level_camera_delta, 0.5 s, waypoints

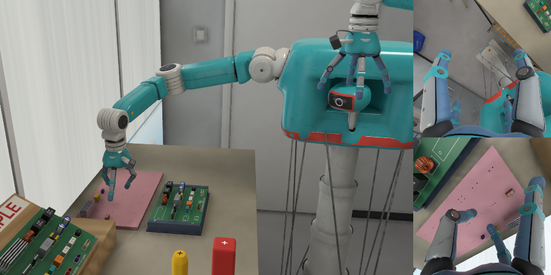R -259 569 1077, 2 100 4, -100 1 7, 29, tips 0 -21 124, 92 0 112, 0 21 124, -96 0 109. L 343 206 885, 0 100 -1, -98 0 20, 126, tips 0 73 123, 73 0 123, 0 -73 123, -73 0 123. Base. Camera 1512, 1 35 94, 100 -2 0

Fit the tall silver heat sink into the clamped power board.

R499503494501500500500t500500500i503500497m500500500r501500501 L498502492501500500500 B588501469
